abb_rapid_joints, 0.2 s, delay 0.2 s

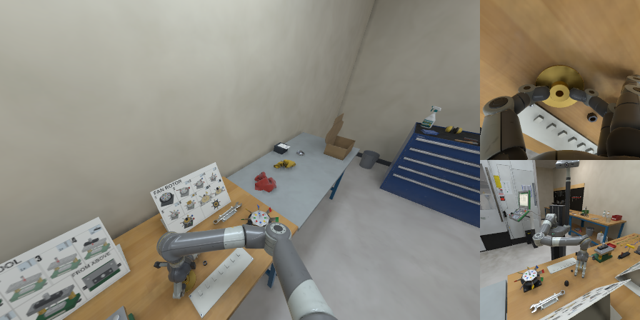R joints -11 105 91 103 115 -117 -37, 302 483 10, 0 0 -100, 99 15 0, 32, tips 0 -30 158, 30 121 161, 0 26 160, -30 125 157. Torso joints 840. Base. Camera 28 175 870, 82 17 -54, 20 -98 0
MoveAbsJ [-10.5,105.5,91.5,103.1,114.6,-116.9,-36.6], vmax, fine, tool0;
g_MoveTo 32.3;
Set_thumb [0.0,-29.6,158.3];
Set_index [30.3,120.6,160.6];
Set_middle [0.0,26.0,160.3];
Set_ring [-30.3,124.9,156.8];
Set_torso [839.6];
Set_base [0.0,0.0,0.0];

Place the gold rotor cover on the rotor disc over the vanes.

MoveAbsJ [-10.6,105.4,91.5,103.1,114.7,-116.9,-36.6], vmax, fine, tool0;
g_MoveTo 14.5;
Set_thumb [0.0,-19.4,153.3];
Set_index [30.3,113.3,165.9];
Set_middle [0.0,7.2,150.8];
Set_ring [-30.3,115.1,164.6];
